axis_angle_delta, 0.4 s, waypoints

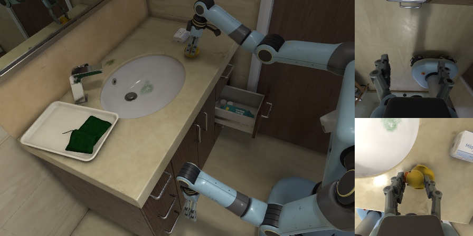R 766 -340 520, 31 1 -95, 28 -96 8, 46. L 476 242 222, -12 0 -99, 0 -100 0, 104. Camera 281 602 1241, 36 -55 -76, -89 -46 -9

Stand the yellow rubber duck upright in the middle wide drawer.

right position: -1.1 0.0 2.4; rotation: 0.45 -0.73 -0.51 0.1; gripper: 3.7
left position: 0.0 0.0 0.0
